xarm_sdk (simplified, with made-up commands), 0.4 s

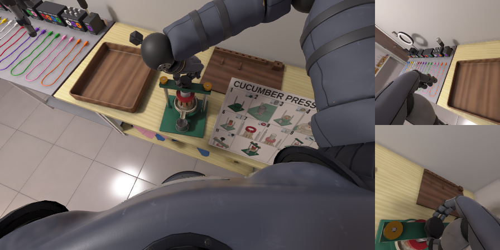R 466 -80 222, 1 0 -100, 63 -78 0, 39, tips 14 20 124, 23 73 125, 6 73 125, -10 43 56, -22 42 51. L 552 270 430, 1 0 -100, -97 -26 0, 96, tips 15 12 123, 21 -106 124, 4 -106 125, -13 -107 122, -28 -104 102. Base. Head -12 66. Camera 108 -11 654, 40 -9 -91, -21 -98 0
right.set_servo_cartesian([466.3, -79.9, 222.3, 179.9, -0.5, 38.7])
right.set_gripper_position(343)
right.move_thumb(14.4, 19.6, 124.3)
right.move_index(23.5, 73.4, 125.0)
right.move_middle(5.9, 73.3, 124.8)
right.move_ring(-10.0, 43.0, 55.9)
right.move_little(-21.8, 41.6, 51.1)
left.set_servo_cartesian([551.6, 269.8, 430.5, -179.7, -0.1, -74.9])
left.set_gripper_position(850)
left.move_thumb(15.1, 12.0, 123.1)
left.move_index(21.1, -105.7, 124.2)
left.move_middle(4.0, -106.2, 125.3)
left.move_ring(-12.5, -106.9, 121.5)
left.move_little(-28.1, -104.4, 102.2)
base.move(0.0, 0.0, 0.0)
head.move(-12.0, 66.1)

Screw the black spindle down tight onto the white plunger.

right.set_servo_cartesian([466.5, -80.8, 223.1, 179.8, 0.1, 37.4])
right.set_gripper_position(214)
right.move_thumb(17.9, 35.0, 120.8)
right.move_index(22.4, 65.9, 123.5)
right.move_middle(5.9, 66.9, 123.2)
right.move_ring(-10.2, 43.3, 55.7)
right.move_little(-21.3, 41.1, 51.4)
left.set_servo_cartesian([551.6, 269.1, 430.3, -179.7, -0.1, -74.9])
base.move(0.1, 0.0, 0.0)
